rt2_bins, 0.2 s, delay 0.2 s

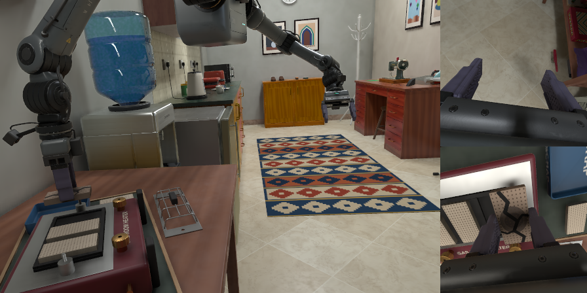R -146 -672 134, 0 0 -100, -61 80 0, 46. L 443 139 140, 14 -73 -67, -99 -17 -3, 94. Base. Camera 403 -1167 378, -33 91 -25, 94 32 -8

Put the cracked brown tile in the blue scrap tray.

0 97 146 126 128 128 128 143 128 128 128 128 128 128 0 128 128 128
